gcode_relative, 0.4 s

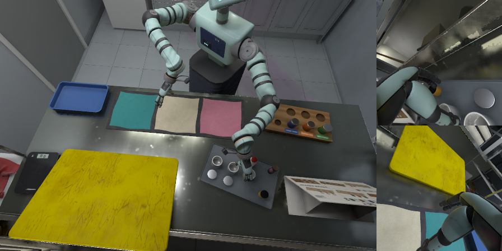R 558 62 194, 0 0 -100, 100 0 0, 81, tips 13 -10 103, 18 89 104, 3 90 105. L 575 587 143, -1 0 -100, -37 -93 0, 68, tips 13 1 104, 18 -80 105, 4 -80 105. Base. Camera 906 530 1055, -33 -29 -90, -68 73 1

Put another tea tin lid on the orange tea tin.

T2 G91 G1 X37.9 Y-14.1 Z-36.6 A-0.4 B0.1 C2.4 S68.1
